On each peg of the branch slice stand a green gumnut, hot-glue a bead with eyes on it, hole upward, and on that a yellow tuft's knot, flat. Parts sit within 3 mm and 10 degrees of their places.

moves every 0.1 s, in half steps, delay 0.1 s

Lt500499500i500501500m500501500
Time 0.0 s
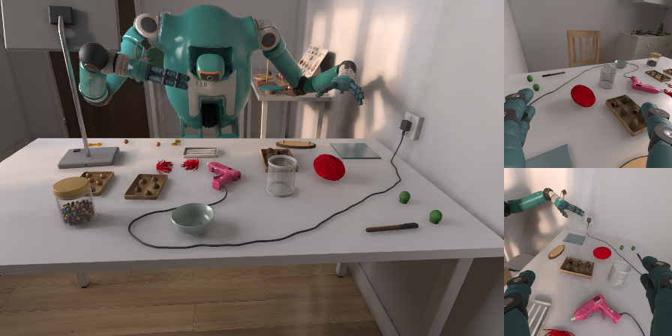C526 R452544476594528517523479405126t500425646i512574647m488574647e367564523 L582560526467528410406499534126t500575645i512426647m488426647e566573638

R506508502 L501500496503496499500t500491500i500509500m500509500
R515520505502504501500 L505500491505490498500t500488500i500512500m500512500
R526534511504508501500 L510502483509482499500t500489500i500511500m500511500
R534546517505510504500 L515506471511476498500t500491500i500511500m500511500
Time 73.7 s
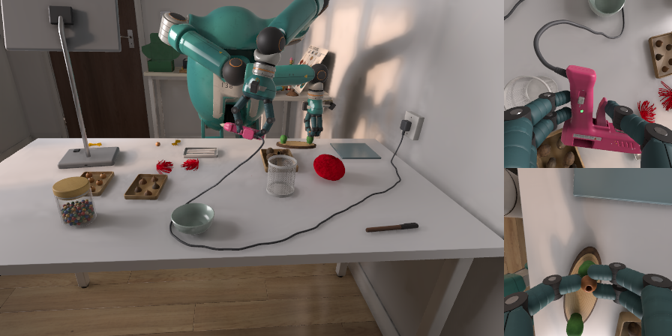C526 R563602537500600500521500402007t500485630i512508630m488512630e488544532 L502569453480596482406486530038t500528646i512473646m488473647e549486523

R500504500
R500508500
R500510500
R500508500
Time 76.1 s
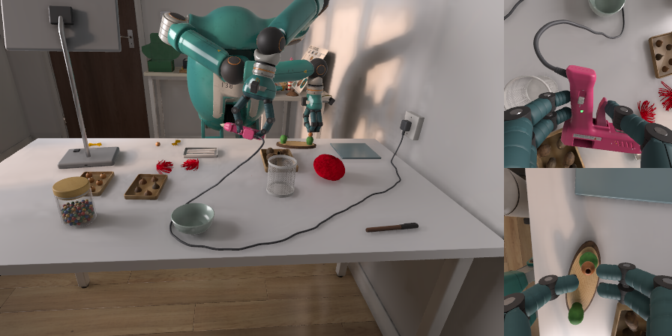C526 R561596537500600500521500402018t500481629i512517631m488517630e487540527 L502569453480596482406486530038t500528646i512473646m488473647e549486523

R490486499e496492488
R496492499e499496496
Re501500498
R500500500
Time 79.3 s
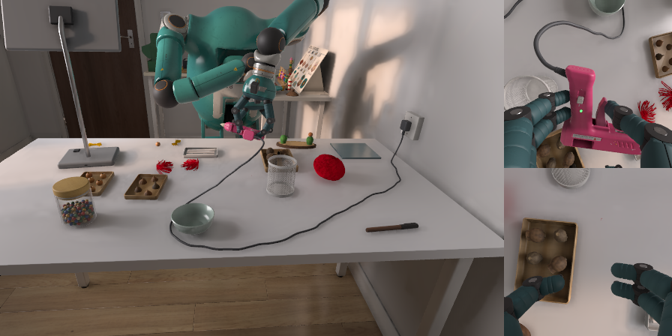C526 R504590496507595469402500479050t500466630i512533632m488533632e432560509 L502570453480596482406486530039t500528646i512472647m488472647e550486523

R392506493500522500500
R391506495499520502500e413524530
R391506495499518502500
R393506498500518500500
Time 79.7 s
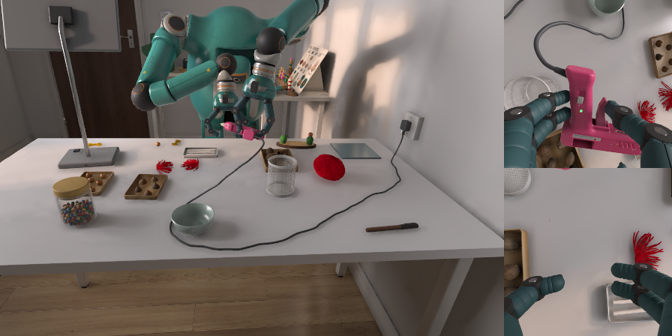C526 R480591495502595468400500495050t500466630i512533632m488533632e413564513 L502569453480596482406486530039t500528646i512472647m488472647e549486523

R393504502502516501500
R394504505502514501500
R392506504502512501500
R394508507504510501500
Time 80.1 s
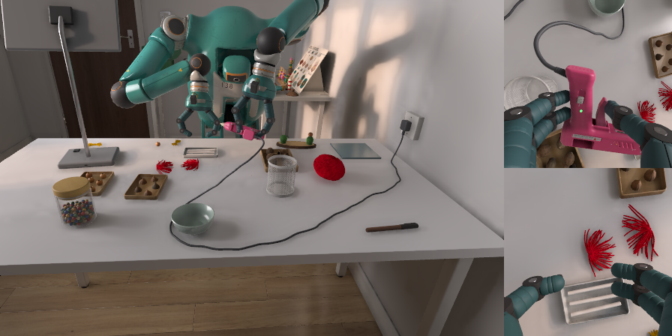C526 R456592495499595469400501507050t500466630i512533632m488533632e392565522 L502569453480596482406486530039t500528646i512472647m488472647e549486523

R392508510504508501500e401464562
R392506510504508501500e400454571 Lt500492498i500506499
R392506512504506499500e406446579
R395508515504504499500e412440585
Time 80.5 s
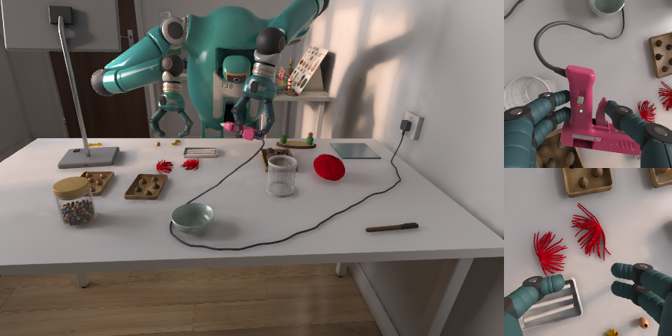C526 R432593497496596471401500513050t500466630i512533632m488533632e370558537 L502569453480596482406486530039t500528646i512472647m488472647e549486523

R393510519506504500500
R393508519506502500500
R394508524506498500500
R395510526506498500500
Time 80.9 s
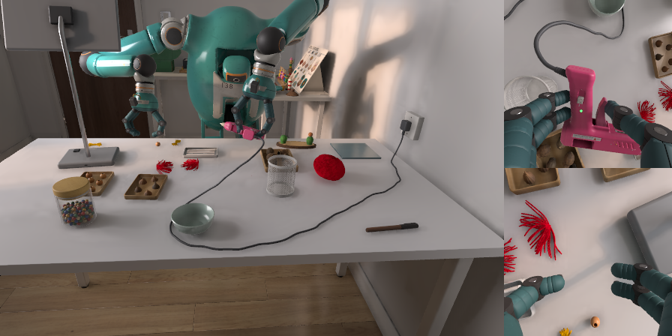C526 R406595502497597476401500514050t500466630i512533632m488533632e349539562 L502569453480596482406486530039t500528646i512472647m488473647e550486523

R396510529509496499500
R397510533509492499500
R397512538511490500500
R400512543510486501500
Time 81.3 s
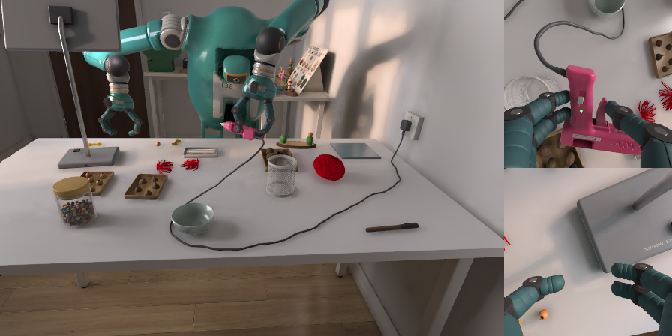C526 R387597508499598482400501509050t500466630i512533632m488533632e345533577 L502569453480596482406486530039t500528646i512472647m488473647e550486523

R403512546512482502500
R411512547513482500500
R447508530508488501500
R481502510
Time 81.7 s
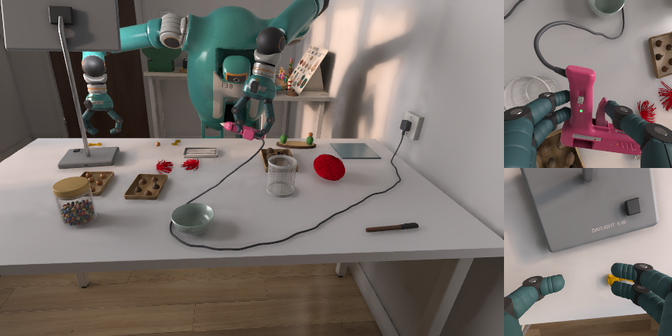C526 R367600518501600490400500498050t500466630i512533632m488533632e345529593 L502569453480596482406486530039t500528646i512472647m488473647e550486523

hold
hold
R470506525508488501500
R439512551515476501500
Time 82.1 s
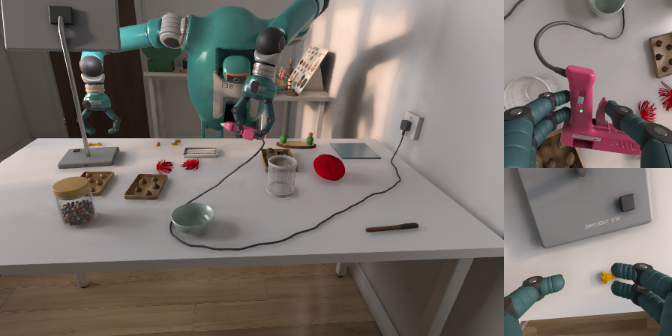C526 R364600520500600493400500493050t500466630i512533632m488533632e345528595 L502570453480596482406486530039t500528646i512472647m488473647e550486523

R441512551513476500500
R459508536510482501500
R481504519506490502500
hold
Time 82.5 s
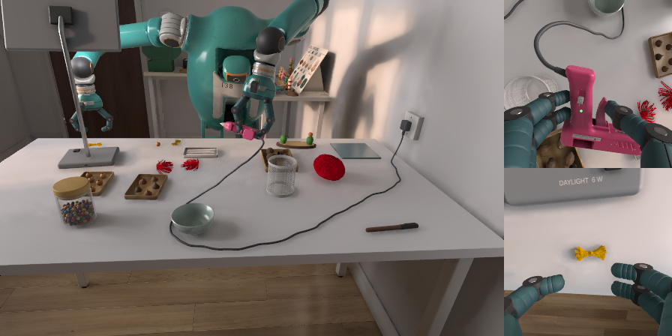C526 R354602528500600500402500480050t500466630i512533632m488533632e346525600 L502569453480596482406486530039t500528646i512472647m488473647e549486523

R500500500
hold
R500502500 Lt500491498i500507499
R500510494 Lm500508498
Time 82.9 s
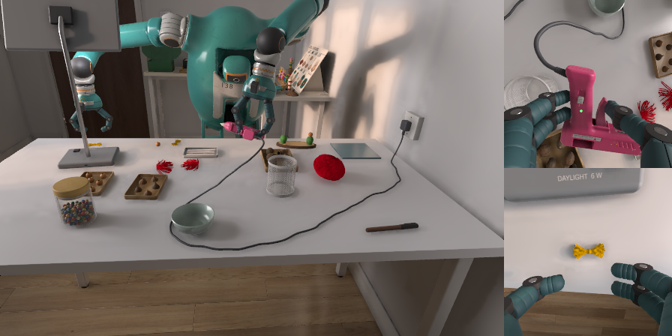C526 R354602529500600500402500479050t500466630i512533632m488533632e346525600 L502569453480596482406486530039t500528646i512472647m488473647e549486523

R500520487
R502534484500502500500
R502542482
R502538484
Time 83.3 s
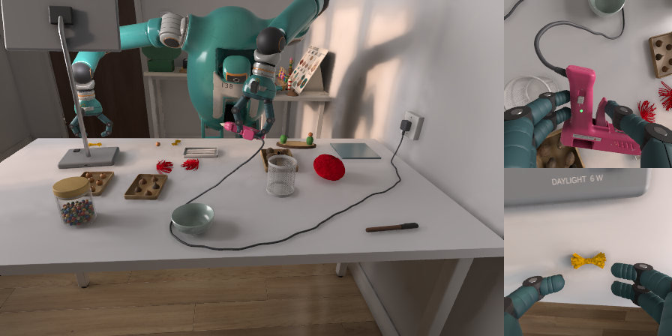C526 R354607526500600500402500480050t500466630i512533632m488533632e346527597 L502569453480596482406486530038t500528646i512472647m488473647e549486523

R501528490
R499516496
hold
hold
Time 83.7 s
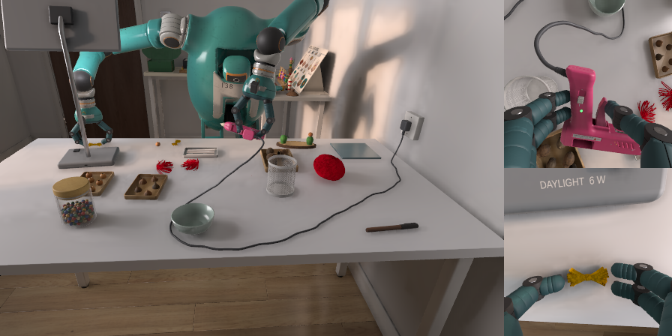C526 R354613524500600500402500480050t500466630i512533632m488533632e346530594 L502569453480596482406486530038t500528646i512472647m488473647e549486523

hold
R500502500 Lt500492498i500506499m500507498
R500506500
R500508500
